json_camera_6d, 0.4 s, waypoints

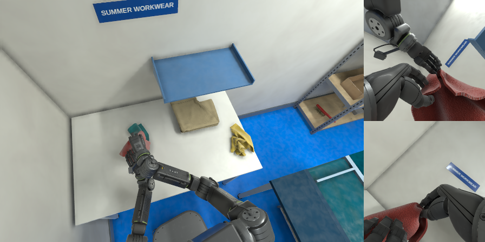R -249 92 952, -36 -18 92, -32 -90 -30, 3, tips 8 34 105, 18 48 107, 3 51 108, -11 40 102, -23 42 92. L -256 159 982, -50 -82 28, -11 38 92, 26, tips 13 -18 105, 18 -56 105, 3 -57 105, -10 -57 102, -23 -58 92. Base. Camera 1214, 6 -47 -88
{"right": {"position": [-0.249, 0.092, 0.952], "rotation": [-0.876, 0.403, -0.264, -0.321, -0.897, -0.304], "gripper": 0.003, "thumb": [0.008, 0.034, 0.105], "index": [0.018, 0.048, 0.107], "middle": [0.003, 0.051, 0.108], "ring": [-0.011, 0.040, 0.102], "little": [-0.023, 0.042, 0.092]}, "left": {"position": [-0.256, 0.159, 0.982], "rotation": [0.858, -0.429, 0.284, -0.115, 0.378, 0.919], "gripper": 0.026, "thumb": [0.013, -0.018, 0.105], "index": [0.018, -0.056, 0.105], "middle": [0.003, -0.057, 0.105], "ring": [-0.010, -0.057, 0.102], "little": [-0.023, -0.058, 0.092]}, "base": [0.000, 0.000, 0.000]}

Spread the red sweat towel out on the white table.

{"right": {"position": [-0.249, 0.092, 0.952], "rotation": [-0.876, 0.403, -0.264, -0.321, -0.897, -0.305], "gripper": 0.000, "thumb": [0.015, 0.055, 0.096], "index": [0.017, 0.036, 0.102], "middle": [0.004, 0.041, 0.103], "ring": [-0.011, 0.040, 0.102], "little": [-0.023, 0.041, 0.092]}, "left": {"position": [-0.255, 0.156, 0.975], "rotation": [0.858, -0.432, 0.278, -0.106, 0.381, 0.918], "gripper": 0.011, "thumb": [0.013, -0.026, 0.105], "index": [0.018, -0.048, 0.105], "middle": [0.003, -0.049, 0.105], "ring": [-0.010, -0.049, 0.102], "little": [-0.023, -0.048, 0.092]}, "base": [0.000, 0.000, 0.000]}
